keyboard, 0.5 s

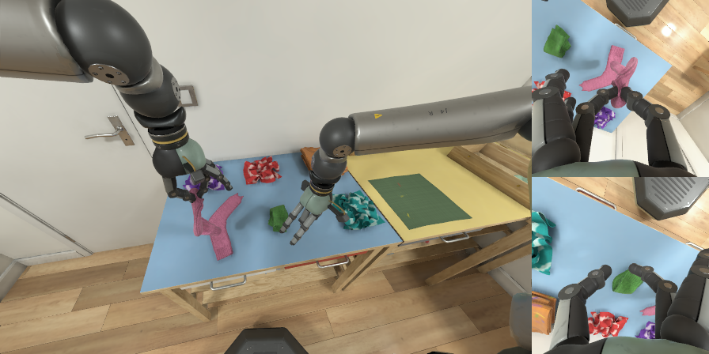R 144 489 318, 0 100 0, -79 0 -61, 24, tips 0 -22 145, 23 102 129, 0 20 147, -23 102 129. L -169 320 277, 0 100 0, -80 0 -60, 0, tips 0 9 146, 23 -78 145, 0 -8 148, -23 -77 145. Base. Camera 1414, 0 69 73, 100 0 0

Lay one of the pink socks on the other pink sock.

L> a1 f5 s6 e20
